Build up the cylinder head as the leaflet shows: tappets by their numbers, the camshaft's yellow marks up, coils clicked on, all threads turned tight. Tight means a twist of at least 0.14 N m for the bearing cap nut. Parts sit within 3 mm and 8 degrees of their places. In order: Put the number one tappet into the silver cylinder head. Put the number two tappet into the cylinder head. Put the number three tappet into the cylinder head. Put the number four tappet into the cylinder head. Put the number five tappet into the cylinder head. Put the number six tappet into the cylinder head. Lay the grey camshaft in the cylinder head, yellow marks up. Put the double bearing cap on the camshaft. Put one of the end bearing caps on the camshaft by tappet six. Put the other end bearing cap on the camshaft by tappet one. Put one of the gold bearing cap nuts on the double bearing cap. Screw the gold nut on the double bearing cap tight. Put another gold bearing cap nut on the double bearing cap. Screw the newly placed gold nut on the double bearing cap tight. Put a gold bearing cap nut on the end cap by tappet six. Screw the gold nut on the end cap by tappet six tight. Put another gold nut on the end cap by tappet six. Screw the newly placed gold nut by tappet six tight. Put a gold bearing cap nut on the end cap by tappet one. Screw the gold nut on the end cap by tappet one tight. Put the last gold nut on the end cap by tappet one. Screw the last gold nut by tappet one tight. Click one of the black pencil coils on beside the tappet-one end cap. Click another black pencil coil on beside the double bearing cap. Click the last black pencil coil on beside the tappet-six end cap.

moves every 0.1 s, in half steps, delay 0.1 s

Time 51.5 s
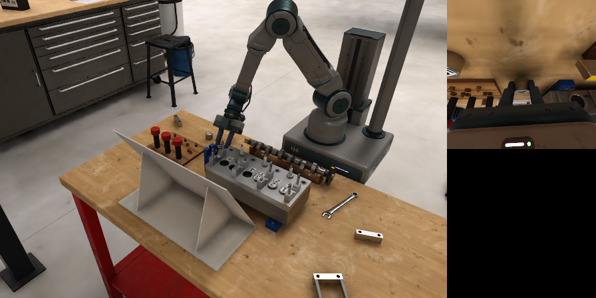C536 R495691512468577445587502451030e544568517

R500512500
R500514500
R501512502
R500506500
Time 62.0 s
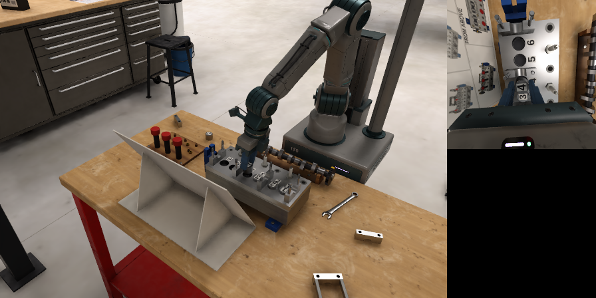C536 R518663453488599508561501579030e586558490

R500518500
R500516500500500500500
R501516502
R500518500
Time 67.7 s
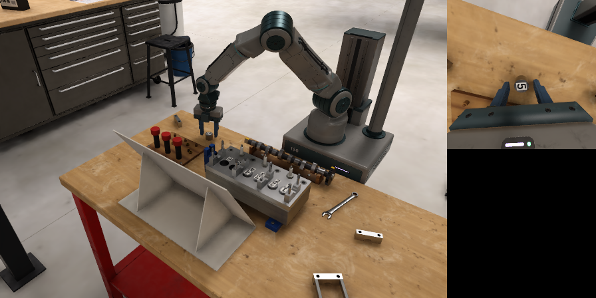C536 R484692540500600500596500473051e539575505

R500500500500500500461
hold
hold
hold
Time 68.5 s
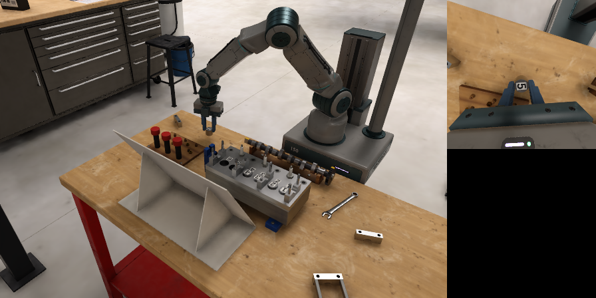C536 R484683539500600499595500469030e543572504

R515414444500538500500
R520426429502550499500e565476459
R524438415502558499500e564484452
R526448408499564498500e564488455
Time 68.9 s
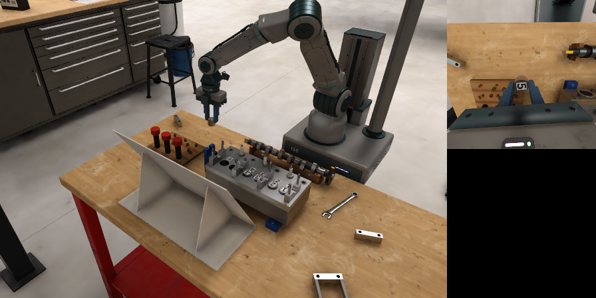C536 R488666526500600500581500441030e558565499

R527454407499566498500e561492457
R527456407499566498500e559496459
R528456404500566500500e558500457
R528454404500568500500e557504456
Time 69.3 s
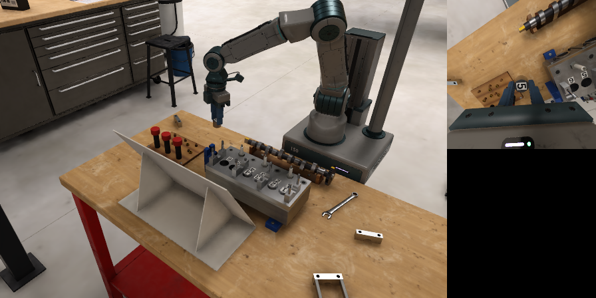C536 R493656508500600500549500413030e572563489

R529454406500568500500e554510455
R529456406499566498500e553516454
R529458406497566500500e549520452
R528464404500568500500
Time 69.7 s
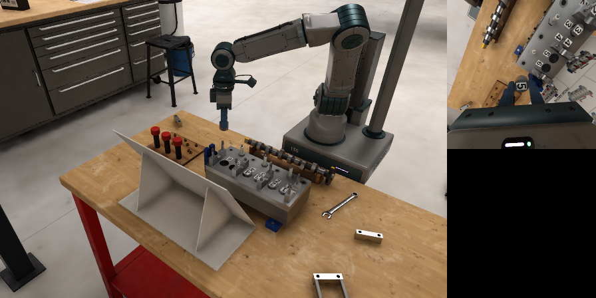C536 R500645485500600500494500400030e584565479

R528486404500568500500
R527514407500566500500
R520548429500550500500
R513576457498532501500e509544452
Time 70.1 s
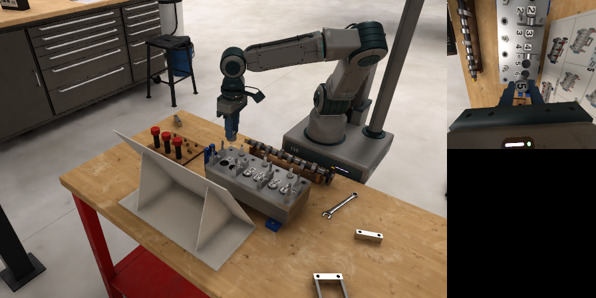C536 R506645465500600500448500415030e593572467

R506580479497516500500e498536464
R502568493e493526477
R500548500500502500500
R500530503
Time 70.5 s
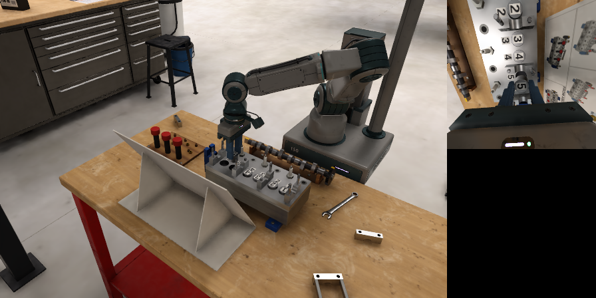C536 R508661460501600499439500421030e593580459

R501514502
hold
hold
hold
hold
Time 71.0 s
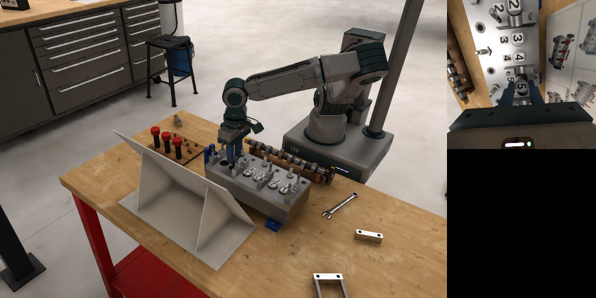C536 R508664461501600500439500421030e593581458

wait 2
R500508500
R500516500
R500520500
R500516500
R500516500
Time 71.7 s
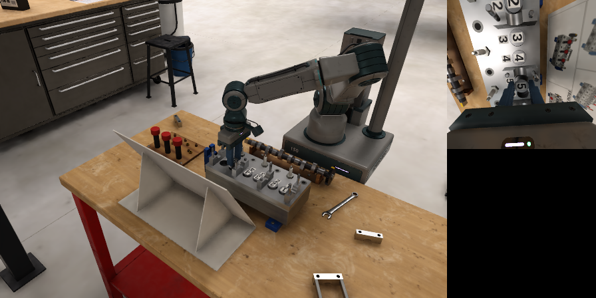C536 R508666461501600500439500421030e592582457

R500518500
R500518500
R500516500
R500510500
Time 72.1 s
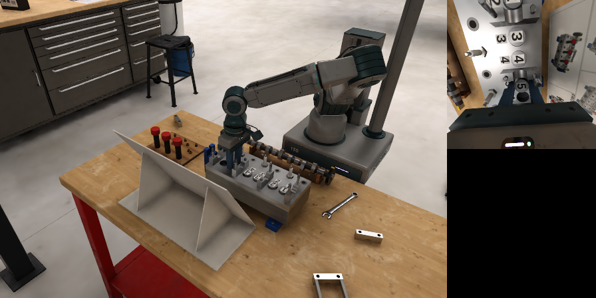C536 R508670460501600500439500421030e591583456

R500504500
hold
hold
R500500500500500500513
hold
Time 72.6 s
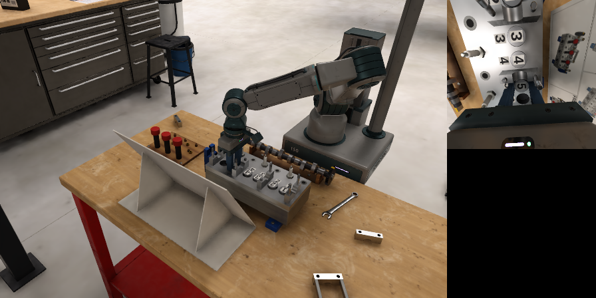C536 R508672460501600500439500421030e591584456

hold
hold
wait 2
R498476501
R498448501500498500500
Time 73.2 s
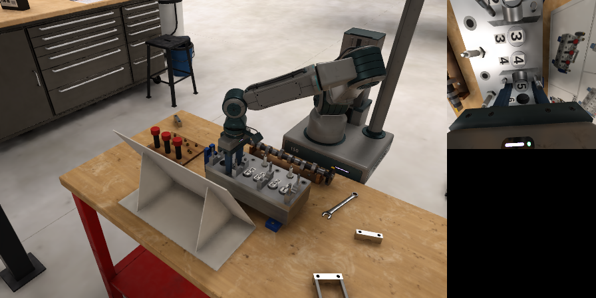C536 R508672460501600500439500421043e591584456

R495424504500492500500e507474520
R485412508499482498500e498472525
R468416512500462497500
R453430520502442496500
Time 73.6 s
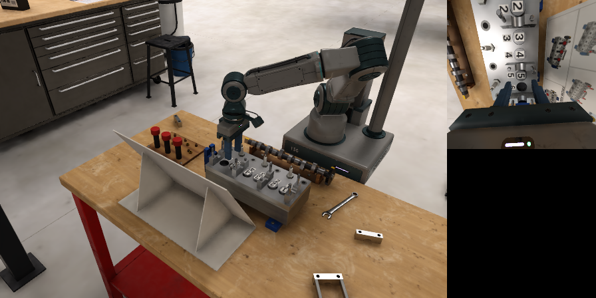C536 R506657461501600499444500417043e592578460

R444456525502432496500
R442480524500428497508
R442498524500426497500e438500523
R440506526500424497500e437508516
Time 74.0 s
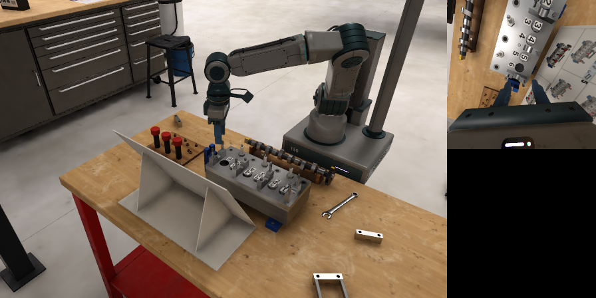C536 R495646466503600501489501401051e580573469

R440512526502424496500
R440514526500426497500
R440516526500426497500
R442516524500426497500e442520519
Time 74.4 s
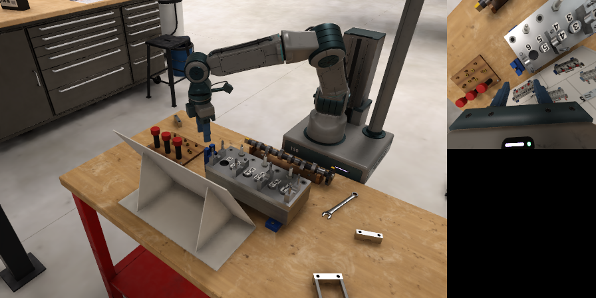C536 R484648471505600503539501408051e566575473

R440516523502426499500e445522516
R439516524502426499500e448520519
R440516526503426500500e449520521
R439518527503424500500e452522521
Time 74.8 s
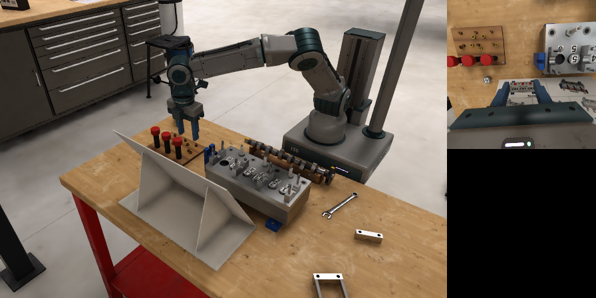C536 R469651477504600506586500448051e554579477

R439516524504424502500
R439516524504426502500
R439516524504426502500
R437516526504426502500
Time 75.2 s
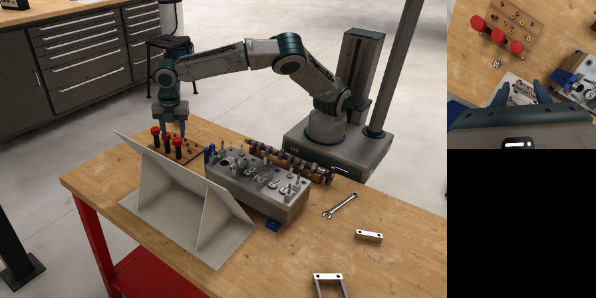C536 R457655482499600509600501496051e543584482

R439520524504426502500
R439528524503426500500e459532526
R440544523503426500500
R442562522503430503500
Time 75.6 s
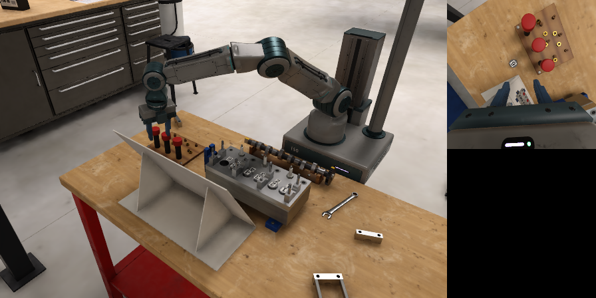C536 R442660488492599510583501556051e534590488

R456572517503446503500
R472576511501464502500
R487566503500482500500
R494550502500494500500
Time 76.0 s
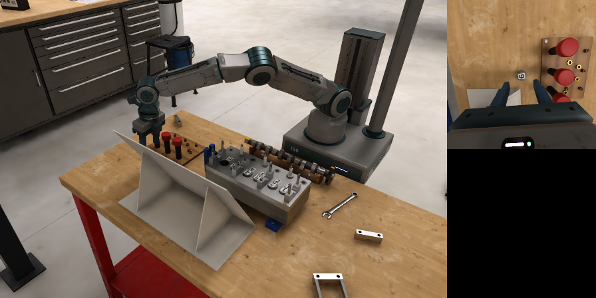C536 R432674492488599507554500584051e526598493

R498526501
hold
hold
hold
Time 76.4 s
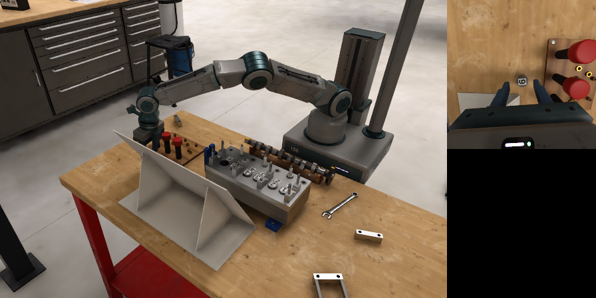C536 R431681492487599507551500586051e524601493

R502500499
hold
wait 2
R500516500
R501532502
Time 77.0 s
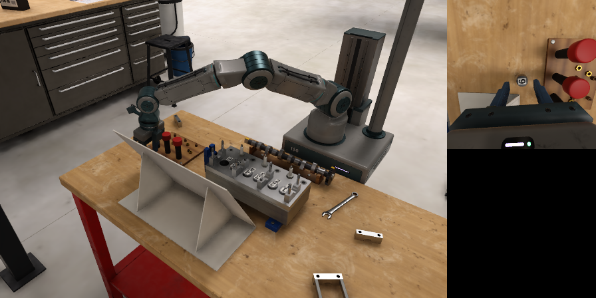C536 R431681492487599507551501586051e524601493

R501538502
R500534500
R500528500
R500522500e498512491
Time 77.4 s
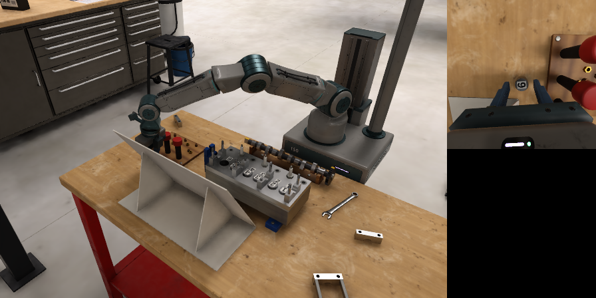C536 R432689492487599507551500586051e523604493

R500510500
hold
hold
R500500500500500500460
R500500500500500500460
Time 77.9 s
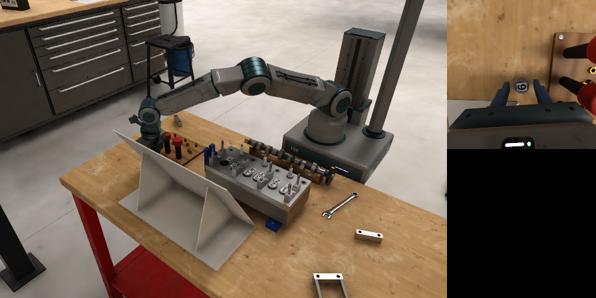C536 R432691492487599507551501586051e522605492

R500500500500500500460
R500500500500500500490
R500500500500500500490
R500500500500500500490
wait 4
R504470499
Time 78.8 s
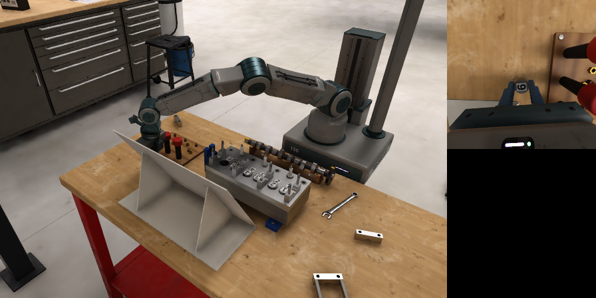C536 R431691492487599507551501586030e522606492

R511440498
R529420491
R548418482500502500500
R567424476500504500500
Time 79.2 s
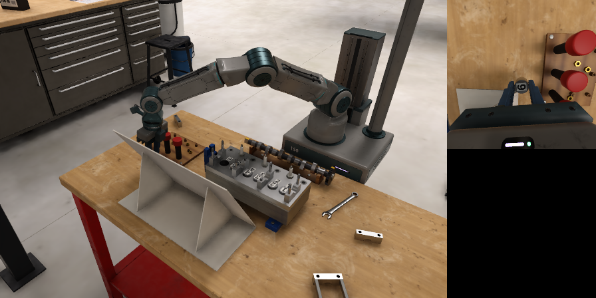C536 R436679490487599507552501586030e526598492

R578434471500504500500e572428476
R584440469502506499500
R586442467
R584440469502504499500
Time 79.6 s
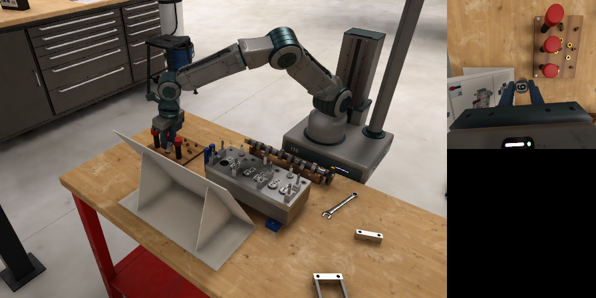C536 R453664484487599508555501584030e542582487

R584440469499506498500
R586442467
R586444467502504499500
R586444467502506499500e576458511
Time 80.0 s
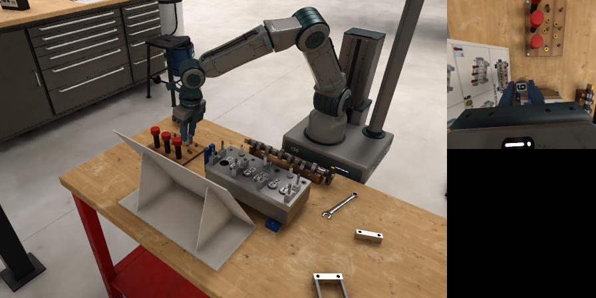C536 R472652477488599507557501582030e559569488

R586448467e574462515
R590468466502504499500
R589496468502506499500
R570538473
